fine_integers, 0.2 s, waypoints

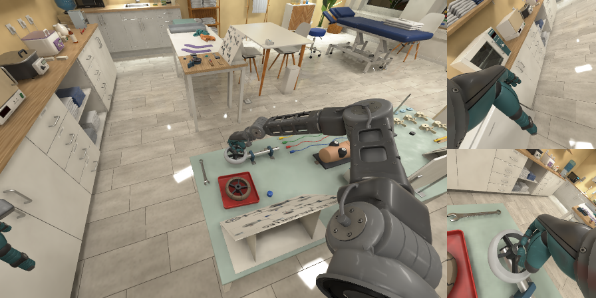R 456 -630 100, -1 1 -100, 99 -14 -1, 2, tips 17 34 107, 18 57 108, 6 45 63, -10 43 55. L 600 60 391, 0 0 -100, -100 0 0, 96, tips 15 12 123, 21 -106 124, 4 -106 125, -13 -107 122. Head -60 47. Camera 201 -69 767, 35 -59 -73, -86 -51 0
45626,-63010,10006,-23665,-20486,-19,223,1720,3400,10706,1845,5703,10829,648,4542,6262,-992,4303,5545,60001,5976,39074,22219,-22202,-2,9600,1511,1198,12309,2107,-10567,12423,400,-10621,12529,-1251,-10689,12155,-10393,8195

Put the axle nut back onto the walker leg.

45359,-62677,10027,-23705,-20530,43,0,1777,4292,10278,2072,4654,10204,646,4453,6255,-996,4309,5559,59966,5997,39055,22237,-22183,-10,9600,1511,1198,12309,2107,-10567,12423,400,-10621,12529,-1251,-10689,12155,-10365,8198
